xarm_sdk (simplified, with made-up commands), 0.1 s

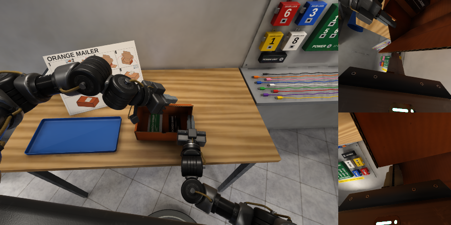R 540 -34 120, 100 7 1, -7 100 3, 2. L 513 41 260, 48 -65 -59, 80 60 1, 0. Base. Head 7 53. Camera 124 8 697, 60 7 -79, 12 -99 0
right.set_servo_cartesian([540.0, -34.0, 119.6, 66.2, 88.1, 70.0])
right.set_gripper_position(18)
left.set_servo_cartesian([513.3, 41.2, 260.4, 179.2, 53.8, 126.0])
left.set_gripper_position(0)
base.move(0.0, 0.0, 0.0)
head.move(7.0, 52.6)

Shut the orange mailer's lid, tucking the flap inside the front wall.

right.set_servo_cartesian([541.0, -33.0, 117.6, 83.1, 88.6, 86.8])
right.set_gripper_position(0)
left.set_servo_cartesian([493.0, 39.5, 236.2, 179.3, 53.8, 126.5])
